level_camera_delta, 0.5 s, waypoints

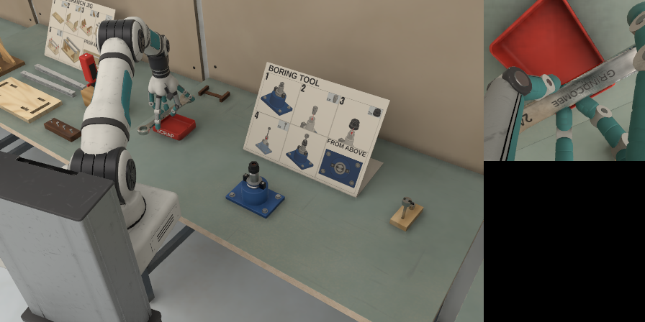R -309 972 1443, 0 100 0, -84 0 55, 24, tips 0 -20 147, 89 -29 145, 12 16 146, -12 16 146, -100 -33 140. Base. Camera 1864, -3 64 76, 100 5 0

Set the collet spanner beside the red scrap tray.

R499518501500499501485t501511494i500500500m499491496r501491496l499500500 B500500500
